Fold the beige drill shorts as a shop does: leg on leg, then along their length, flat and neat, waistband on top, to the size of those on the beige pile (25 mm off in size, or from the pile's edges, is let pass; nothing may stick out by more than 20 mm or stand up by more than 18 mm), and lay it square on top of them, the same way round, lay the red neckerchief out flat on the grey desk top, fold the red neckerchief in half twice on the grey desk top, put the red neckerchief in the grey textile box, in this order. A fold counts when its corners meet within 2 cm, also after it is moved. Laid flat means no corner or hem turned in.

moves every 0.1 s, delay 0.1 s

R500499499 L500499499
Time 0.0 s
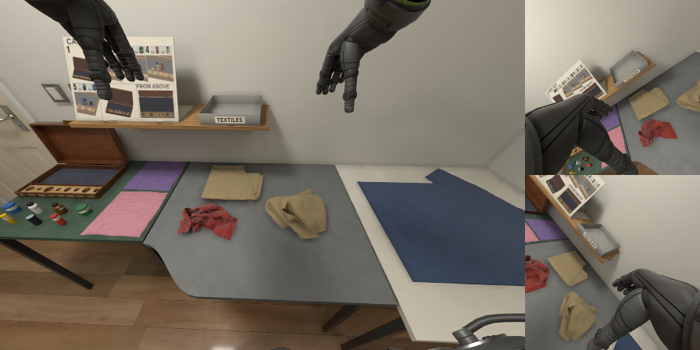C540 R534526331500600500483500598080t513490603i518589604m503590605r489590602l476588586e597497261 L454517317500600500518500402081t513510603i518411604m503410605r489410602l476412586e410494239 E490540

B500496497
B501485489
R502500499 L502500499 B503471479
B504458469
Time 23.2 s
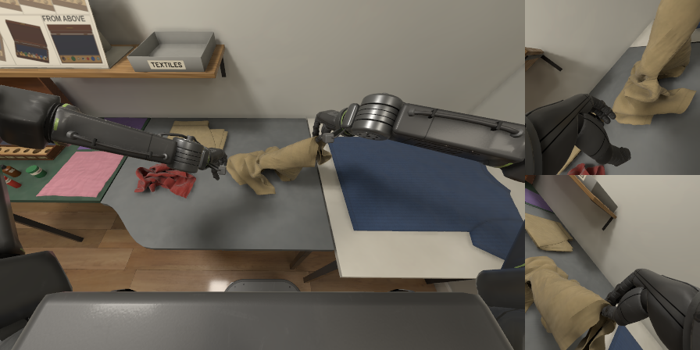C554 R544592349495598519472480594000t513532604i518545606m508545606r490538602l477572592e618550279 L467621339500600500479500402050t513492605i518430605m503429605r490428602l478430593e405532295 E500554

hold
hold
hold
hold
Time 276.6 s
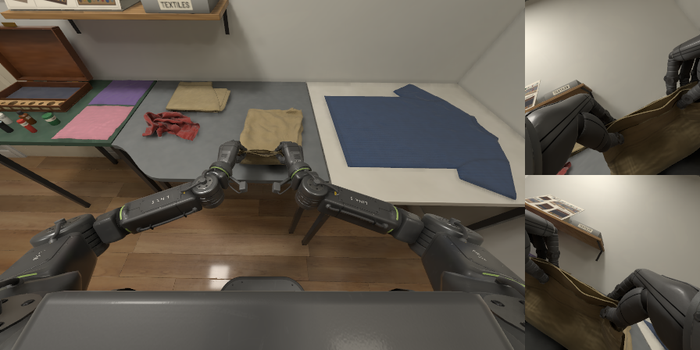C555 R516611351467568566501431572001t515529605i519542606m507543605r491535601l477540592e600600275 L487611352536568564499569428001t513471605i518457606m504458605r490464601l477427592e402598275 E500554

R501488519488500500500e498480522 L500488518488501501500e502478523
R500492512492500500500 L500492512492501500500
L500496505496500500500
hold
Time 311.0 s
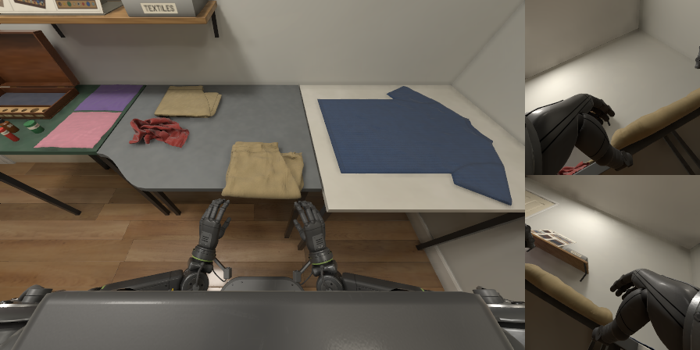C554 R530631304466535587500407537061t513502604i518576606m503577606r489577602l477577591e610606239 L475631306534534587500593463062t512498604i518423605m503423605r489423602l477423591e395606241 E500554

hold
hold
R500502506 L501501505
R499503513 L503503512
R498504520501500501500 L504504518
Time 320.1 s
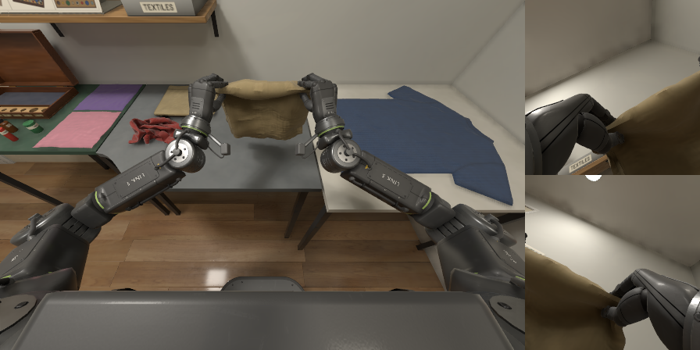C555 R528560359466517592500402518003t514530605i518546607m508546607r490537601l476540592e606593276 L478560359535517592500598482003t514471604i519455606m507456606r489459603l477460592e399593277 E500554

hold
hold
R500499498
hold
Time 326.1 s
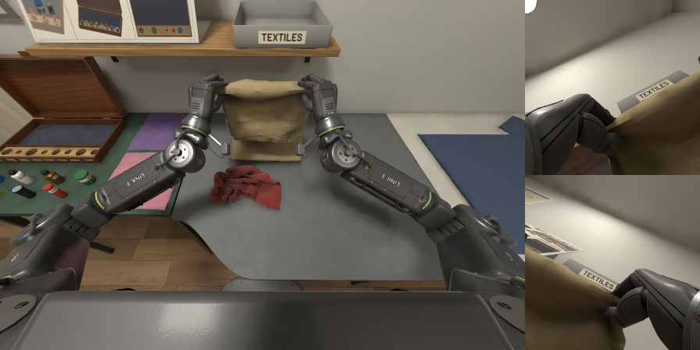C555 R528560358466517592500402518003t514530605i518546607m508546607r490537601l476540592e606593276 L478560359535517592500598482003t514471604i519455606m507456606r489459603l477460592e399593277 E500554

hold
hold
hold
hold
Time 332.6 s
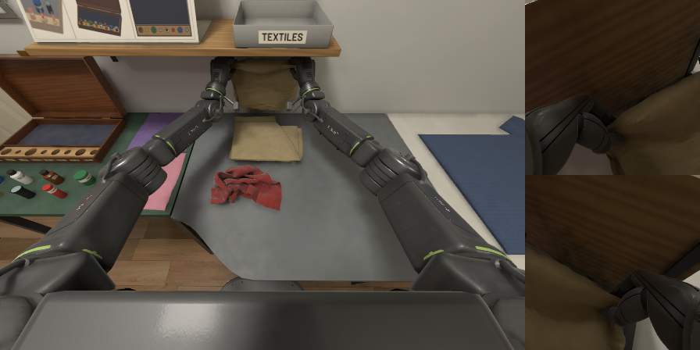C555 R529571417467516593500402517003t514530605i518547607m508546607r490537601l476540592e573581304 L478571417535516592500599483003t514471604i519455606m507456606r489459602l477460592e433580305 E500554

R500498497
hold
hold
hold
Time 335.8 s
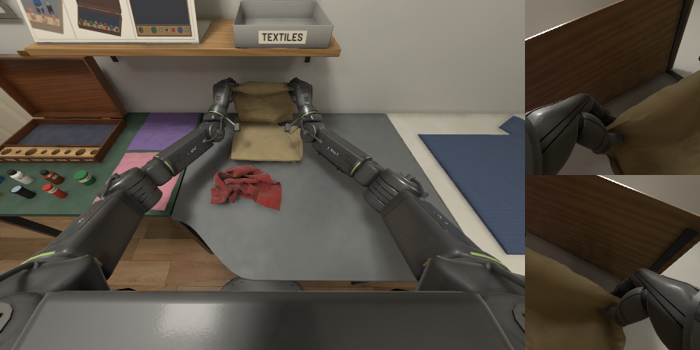C555 R529587408467520592501402522003t514530605i518547607m508546607r490537601l476540592e578591297 L478587408535521591500597478003t514471604i519455606m507456606r489460602l477460592e427591298 E500554

R500507484495500500500 L500507484496500500500
R500508483495499500500 L500508483495500500500
R500508483495499500500 L500508483495500500500
R500509483495499500500 L499508483494500500500
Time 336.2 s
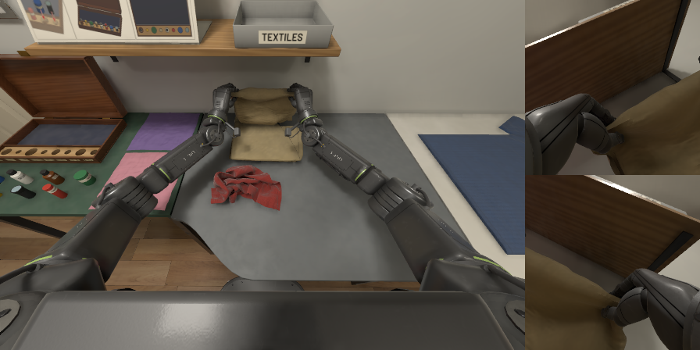C555 R529590403466526590501404528003t514530605i518546607m508546607r490537601l476540592e582595293 L478590404535526590500596472003t514471604i519455606m507456606r489460602l477460592e424595294 E500554

R499509483494500500500 L500509483494500500500
R499511482494500500500 L500511482494500500500
R500511482494500500500 L500511482494500499500
R500512482494500500500 L500512482494500499500
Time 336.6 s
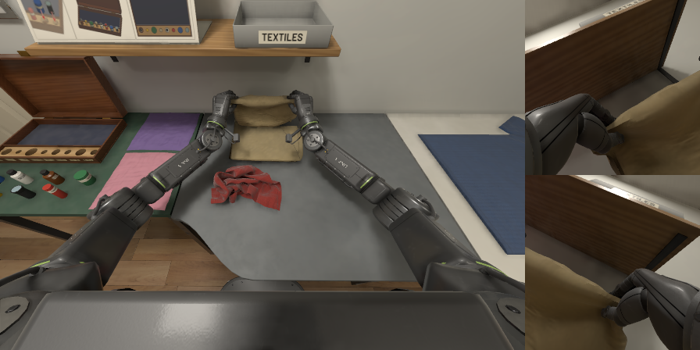C555 R529594398466533588500406535003t514530605i518546607m508546607r490537601l476540592e585599289 L478594398535533588500594465003t514471604i519455606m507456606r489460602l477460592e421599290 E500554

R500512482493500500500 L500512482494500500500
R500513482493500500500 L500513482494500500500
R499513482493500500500 L500514483493501500500
R500515483493500500500 L500515483493501500500
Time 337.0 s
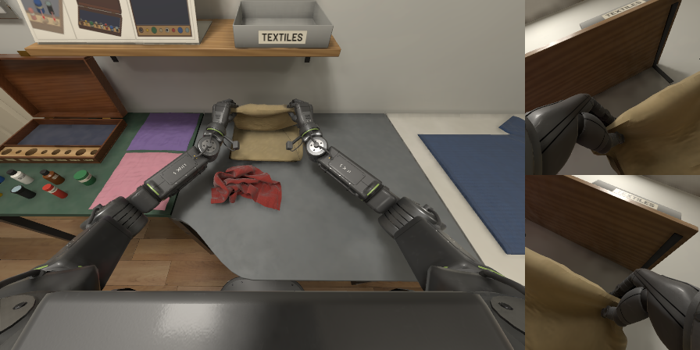C555 R528599391466540585500409542003t514530605i518546607m508546607r490537601l476540592e588601284 L478599392535539585500591458003t514471604i519455606m507456606r489460602l477460592e417602285 E500554

R500515484493500500500 L500515483493500500500
R500515484493500500500 L500515483493500500500
R500516484493500500500 L500516484493500500500
R500516484494500500500 L500515484494500500500
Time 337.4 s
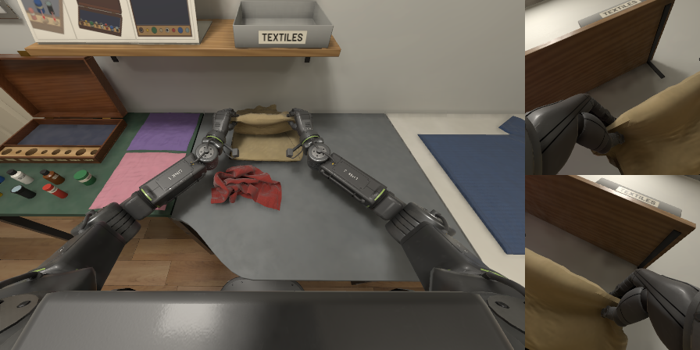C555 R528606385466548581501414551003t514530605i518546607m508546607r490537601l476540592e593602280 L478606386535548581500586449003t514471604i519455606m507456606r489460602l477460592e413602281 E500554

R500516484494499500500 L500515485494500500500
R500515484494499500500 L500516485494500500500
R500515485494500500500e508497496 L500515485493500500500
R500514486494500500500e507497497 L500515485494500500500
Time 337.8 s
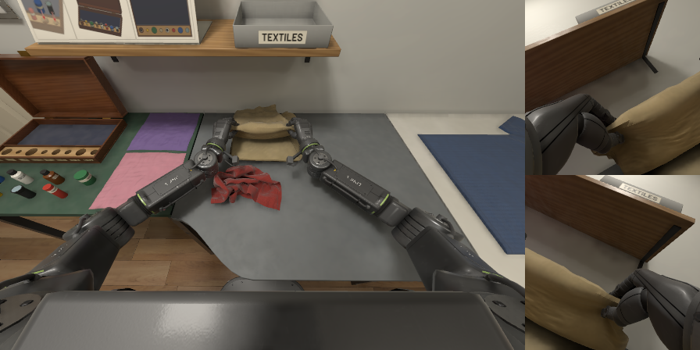C555 R528611380466553577500418557003t514530605i518546607m508546607r490537601l476540592e595603278 L478611381535553577500583444003t514471604i519455606m507456606r489460602l477460592e411603279 E500554

R500514486494500500500 L500514485494500500500
R500513486494500500500 L500514486494500500500e493498496
R500513486494500500500 L500512486495500500500e493497497
R500512487495500500500 L499511487495500500500
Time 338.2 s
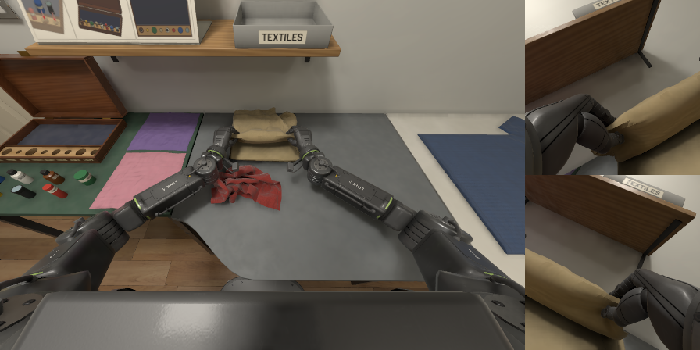C555 R528617375466559573500422563003t514530605i518546607m508546607r490537601l476540592e598602276 L478617375535559573500578437003t514471604i519455606m507456606r489460602l477460592e408602277 E500554

R500511487495500500500 L500511487495500500500
R500511488496500499500 L500511488495500500500
R500510489496500500500 L500510489496500500500
R500507492 L500507492
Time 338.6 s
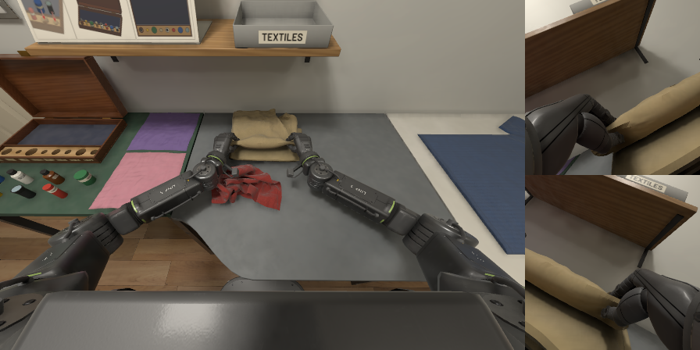C555 R528621371466563570500426567003t514530605i518546607m508546607r490537601l476540592e599602275 L478621372535563570500574433003t514471604i519455606m507456606r489459602l477460592e407602276 E500554

hold
R500500498
hold
hold
hold
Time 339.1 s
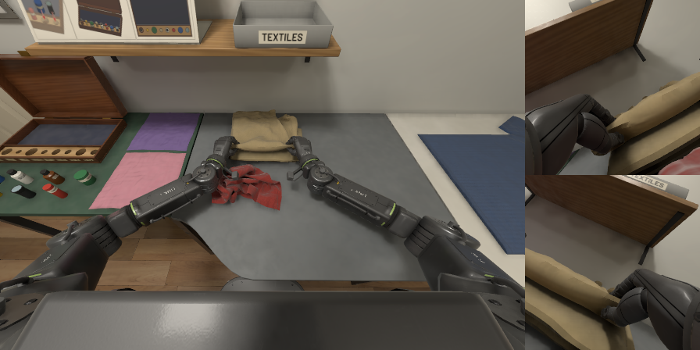C555 R528623369466564569501427569003t514530605i518546607m508546607r490537601l476540592e599602274 L478623370535564568500573432003t514471604i519455606m507456606r489459603l477460592e406603275 E500554

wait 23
R500500496501500500500 L500500496
R500502493502500499500 L500501493501500501500
R501503491 L500502491502500501500
R501503491502500500500 L500502491503500500500
R501501493502500500500 L501502494502500500500
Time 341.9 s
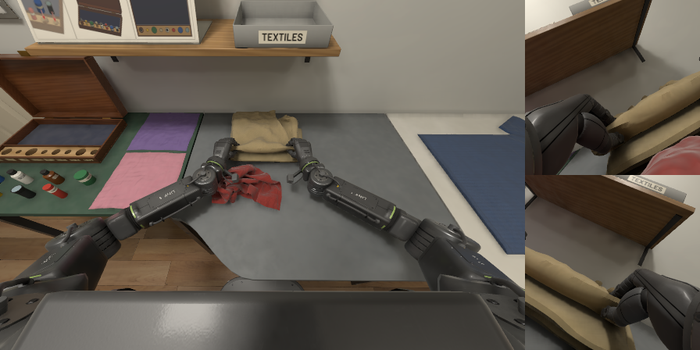C555 R528624368466563570500426567003t514530605i518546607m508546607r490537601l476540592e599603272 L478623368534563569499574433003t514471604i519455606m507456606r489459603l477460592e406603274 E500554

L501501496
hold
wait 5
R500501499 L500501499
R500502499 L500503499
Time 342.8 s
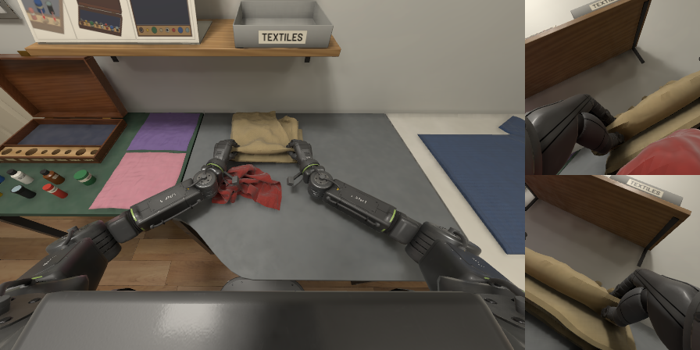C555 R529624367466562571500425566003t514530605i518546607m508546607r490537601l476540592e599604271 L478624367535562570499575434003t514471604i519455606m507456606r489459603l477460592e406604272 E500554

R500504499 L500504499
R500505499 L500505499
R500506499 L500505499
R500506499 L500506499
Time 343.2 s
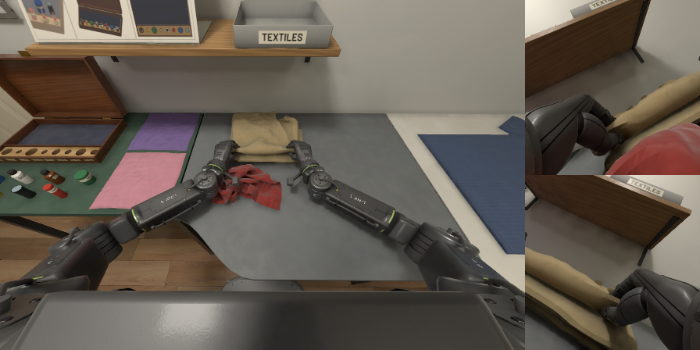C555 R529625367466562571500425566003t514530605i518546607m508546607r490537602l476540592e599605270 L478625367535562570499575434003t514471604i519455606m507456606r488459603l477460592e407605272 E500554

R500506499 L499506499
R500498499 L500498499
hold
hold
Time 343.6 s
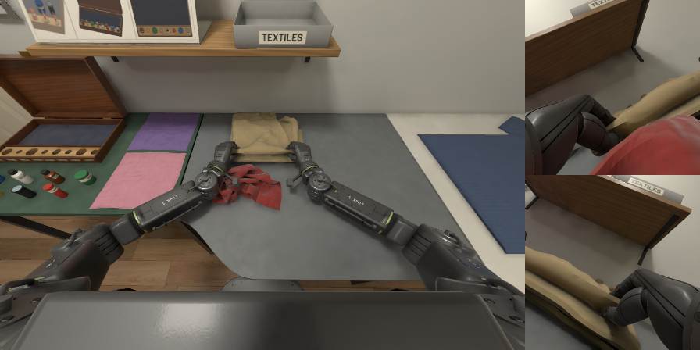C554 R529626367466562571500425566003t514530605i518546607m508546607r490538602l476540592e598606270 L478626367535562570499575434003t514472605i519455606m507456606r488459603l477460592e407606272 E500554

hold
hold
R500500499
Rt503534482i498477489m496488493r500498499l500501500 Lt503466482i497522489m497510494r502505497l500499500
R500499499t502522490i499487494m496494496r500505500l499506501 L499499499t501477490i498511495m497504496r501499499l499496500
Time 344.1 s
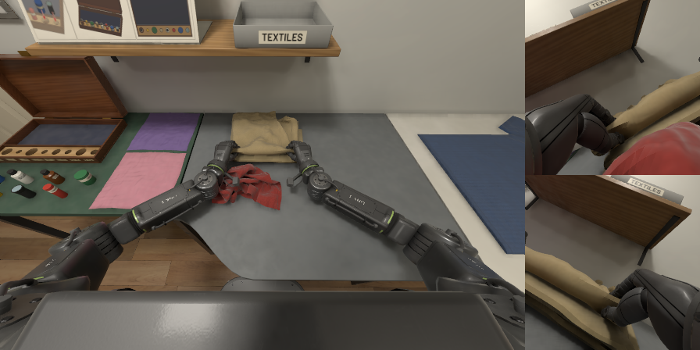C555 R529626367466562571500425566003t514530605i518546607m508546607r490537602l476540592e599605270 L478625367535562570499575434003t514471605i519455606m507456606r488459603l477460592e407605272 E500554

R500497499t500503497i500503499m498506498r499513501l499514501 L499497499t500496498i499497499m498494499r500488501l498487501
R500495499t499491500i500511500m501510499r500518501l500518500 L500496499t499507500i500489499m499489499r500487500l500484500
R500495499t499489500i499511498m501510499l501513500 L500495500t499509500i499488499m498488500r501490499l500487500
R500494499t499490500i499509498m501508499r501512499l501505499 L500495499t500509500i499489498m498490500r501491498l501493499
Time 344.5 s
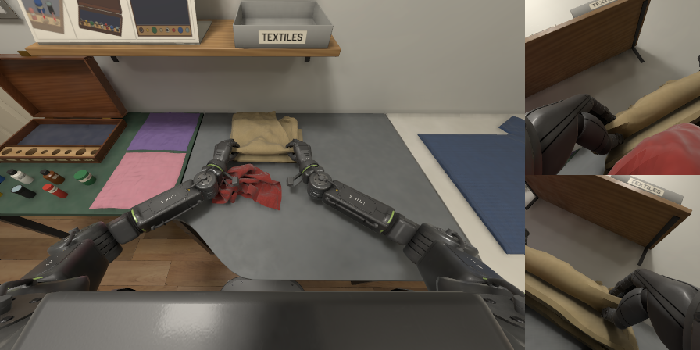C555 R529625367466562571500425566010t513528604i518551606m503552605r489549602l476552593e599605270 L478625367534562570499575434010t513473604i518450606m505450605r489448603l476449592e406605272 E500554

R500495499t500496500i500503499m500503500r500505500l501503499 L500495499t500504500i500496499m499496500r501496499l501495500
Rt500498500r500501500 Lt500501500i501500500m500500501
Rt500500501i500501501m500500501r500500501 Li500499501m501500500r500499501
Rt500506500i499500500r500496500l500497500 Lt500493499i500499500r500504501l500502500
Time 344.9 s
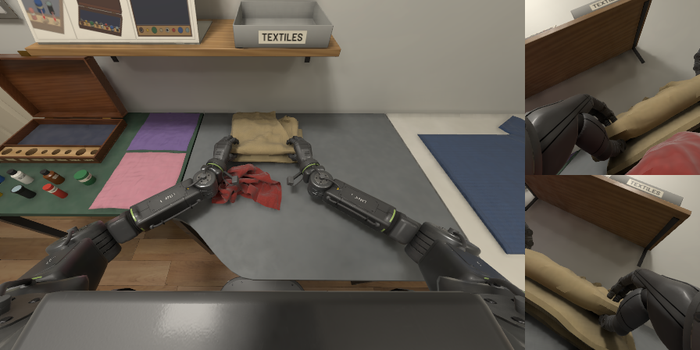C555 R528624367466562571500425566026t513520604i518559605m503559605r490559602l477559592e599604271 L478624367534562570499575434026t512480604i518441605m503441605r490441602l477441592e406604272 E500554

Rt501512498i500497499m500499499 Lt501488498i500502499m500502499
Rt501514497i500495499m500497499r500496500 Lt501485496i500506499m500503499
Rt500507498i500497499l500498500 Lt501489497i500505499
Rt499500500i500500501m500499500r500498500l500498500 Lt500495499m500502500r500502499l500502500
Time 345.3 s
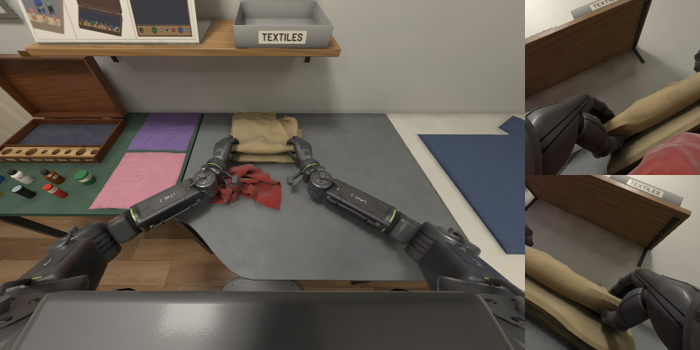C555 R529624367466562571500425566014t513530603i517556604m504558605r490555602l477557592e599604271 L478624367534562570499575434014t513470602i518443604m504443605r490444603l477442592e406604272 E500554

Rt500497501r500498500l500498500 Lt500501501i500500501
Rt500497501 Lt500503502i500499501l500502500
Rt500498501l500499500 Lt500503501r500502500l500502500
Rt500498501r500499500l500499500 Lr500503500l500502500
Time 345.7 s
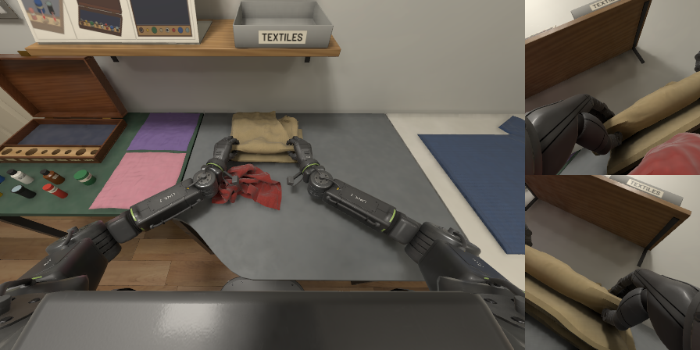C555 R529624367466562571500425566015t513529603i517556605m504556605r490553602l477555592e599604271 L478624367534562570499575434012t513469603i518444605m504445605r490445602l477444592e406604272 E500554

Lt500501500l500502500
Rm500499500r500499500l500499500 Lt500501501
R500499500 L500499500t500501501i500499500
Rr500499500 L500499501
hold
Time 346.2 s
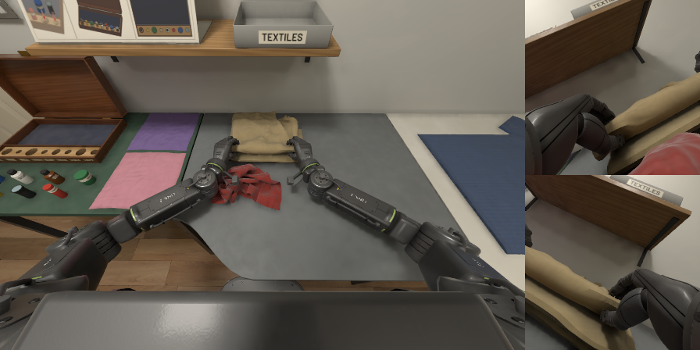C555 R529624367466562571500425566017t513526604i517556605m504556605r490552602l477553592e599604271 L478623367534562570499575434016t513473604i518443605m504445605r490448602l477447592e406604272 E500554

R500500500 Lr500501500
hold
hold
R501497493 L500497492
R501494486 L500495486
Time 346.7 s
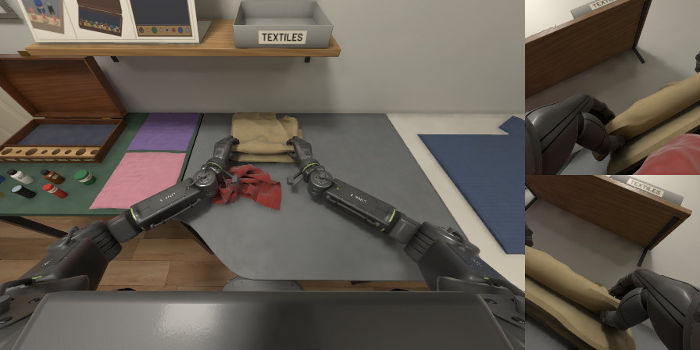C555 R529624367466562571500425566017t513526604i517556605m504556605r490551602l477553592e599604271 L478623368535562570499575434017t513473605i518443605m504445605r490448602l477447592e406604272 E500554

R502491480 L499492480
R502490479 L498490479t499500500
R503489480 L496488479
R504487481 L495487481
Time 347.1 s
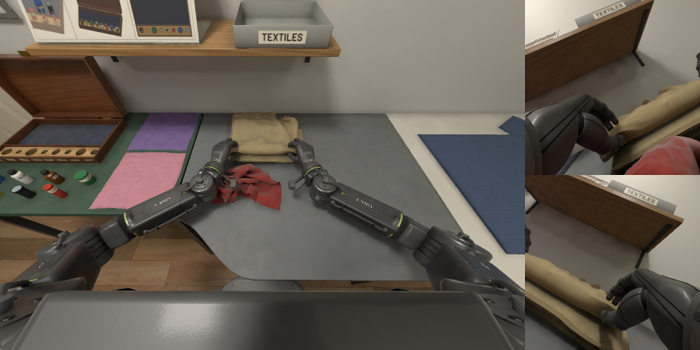C555 R529621361466562571500425566017t513526604i517556605m504556605r490551602l477553592e602604268 L478621361534562570499575434017t513473605i518442605m504445605r490449602l477447592e403604270 E500554

R505485482498500500500t500495500m500501501r500506500l500506500e514488496 L494486483498500500500t500505500i500501500m500498501r500494500l500494500e485487496
R507482483495501500500t500494500i500501500m500502501r500507500l500507500e517483499 L492483485495499500500t500506500i500500501r500493500
R511479485490502499500m500502500e519476503 L490480487490499501500i500499500m500498500
R514477487486503498500e520471506 L488478488486498502500i500499500
